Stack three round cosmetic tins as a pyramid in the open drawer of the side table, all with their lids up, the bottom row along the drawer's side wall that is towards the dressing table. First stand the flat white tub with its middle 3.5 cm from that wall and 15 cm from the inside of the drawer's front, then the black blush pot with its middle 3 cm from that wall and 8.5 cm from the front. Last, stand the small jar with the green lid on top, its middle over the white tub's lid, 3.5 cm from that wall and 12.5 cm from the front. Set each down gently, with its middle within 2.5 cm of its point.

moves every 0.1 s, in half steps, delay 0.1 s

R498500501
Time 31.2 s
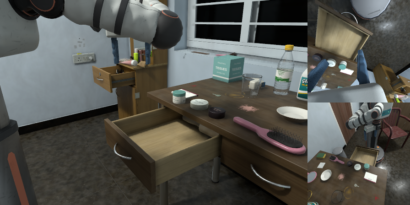C521 R468535436500600500402500521096e505507389

R498494501
R498482501e500484500
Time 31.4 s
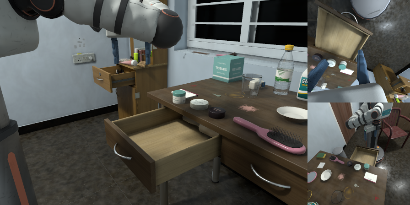C521 R469535436500600500402500521096e505507388

R496468501e500470500
R496456501e499466504
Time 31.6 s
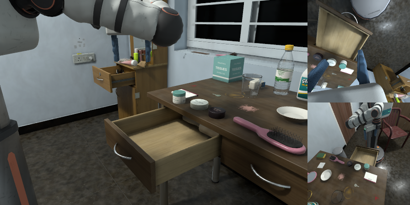C521 R469533436500600500402500521096e505506389

R496454501e499462504
R497456503e500458500
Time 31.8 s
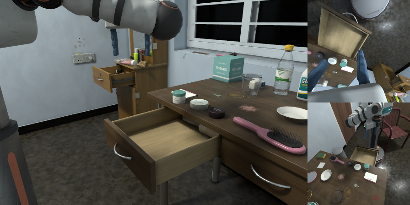C521 R468527436500600500402500521096e504502389

R498458501e500454498
R498460501e500456498
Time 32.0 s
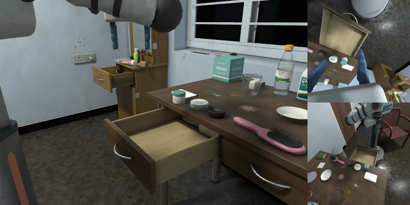C521 R468522436500600500402500521096e504497390

R498460501e500456498
R496460501e500456498
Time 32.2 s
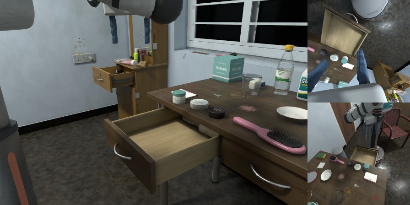C521 R469518436500600500402500521096e504493390

R496464501e501454494
R498476501e502458490
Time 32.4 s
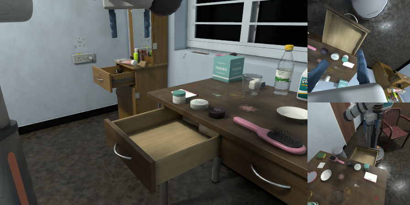C521 R468514436500600500402500521096e504488390

Re502476492
hold
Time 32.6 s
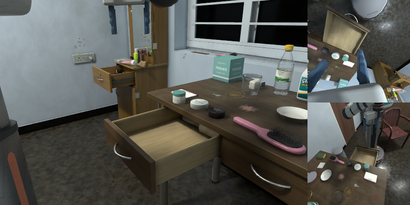C521 R468512436500600500402500521096e505484389

hold
hold
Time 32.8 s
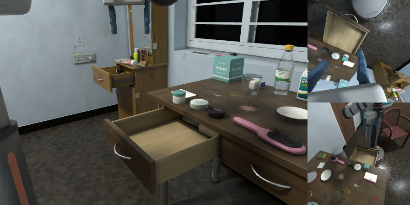C521 R469512436500600500402500521096e505483388

hold
R495508511498510510488
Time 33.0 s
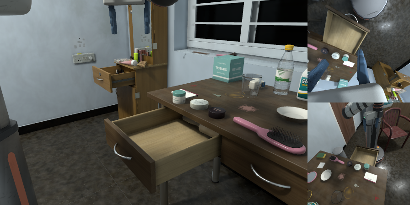C521 R469512436500600500402500521096e505483388

R494518523497522522500
R498526534496534532500
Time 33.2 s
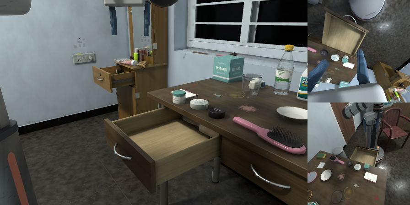C521 R468513438494600499404495527096e505483388

R499528543497542538500
R502528548498546539500
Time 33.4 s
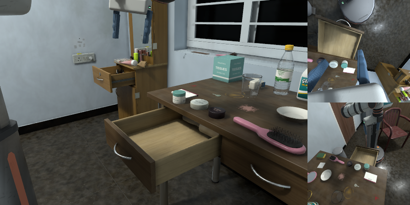C521 R468516441480598498410483540096e505482386

R506526551501550537500
R511524554503552536500
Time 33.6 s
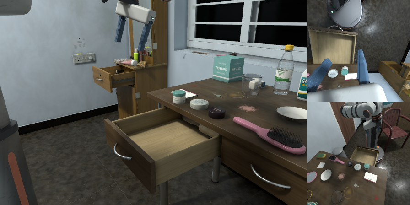C521 R469520446466594503422470555084e505481384

R515522555506552534500
R521522555506554533500
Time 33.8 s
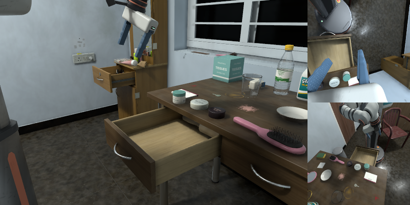C521 R470523452454588512440460569084e506478382

R530522555504556532500
R536520552505556530500
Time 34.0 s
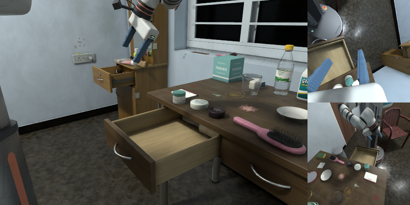C521 R473525458447582523461452579084e506475380

R541520550505556528500
R548522545506558524500
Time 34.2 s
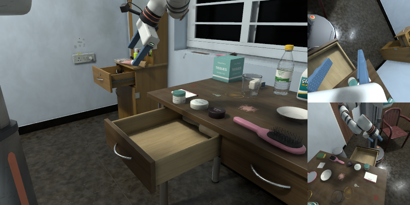C521 R478527463444575536484448584084e506477379

R554522540506558524500
R561522536506558524500
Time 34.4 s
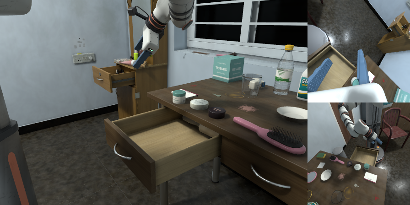C521 R483530468447569549508446584084e505477377

R564522531505560522500
R568524523505560522500
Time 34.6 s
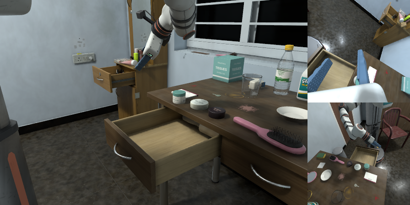C521 R490532471453562562531446578084e505479375

R570524516505560520500
R572524508503560519500
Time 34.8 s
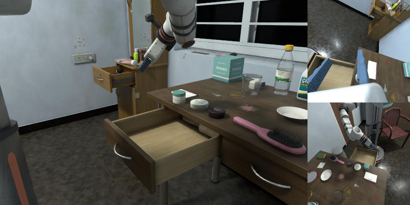C521 R498535474463558573552448568084e504480374

R574528502501560519500
R573528496501562519500
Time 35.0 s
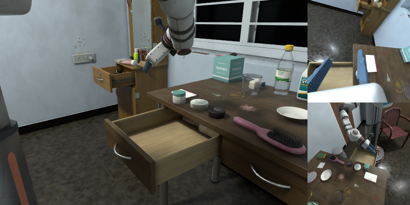C521 R507538474476555580570453554084e503481372

R571528487501562521500
R569534478499560520500
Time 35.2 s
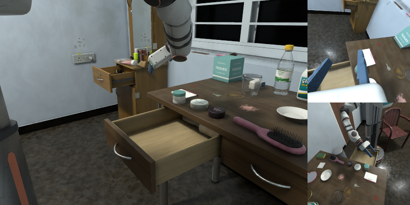C521 R515541473491553584584459535084e501484369

R568534476497560520500
R565534471497560522500
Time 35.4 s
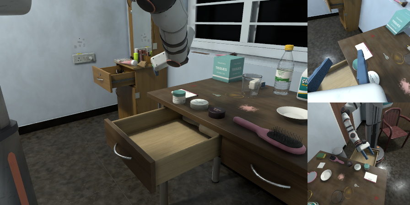C521 R523545471506554584593466516084e499487367

R562538466495560521500
R557544461490560522500
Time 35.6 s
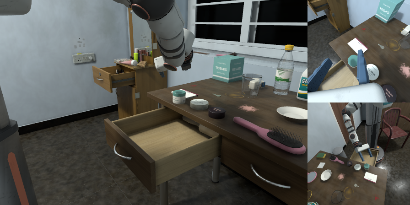C521 R530549467520556580596474494084e497490366

R550546459487558526500
R544548455487556528500
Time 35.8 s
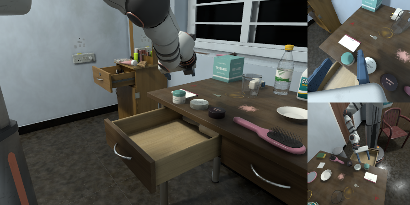C521 R537554463531562572595483474084e495493366

R539550452485554527500
R531550450483554529500
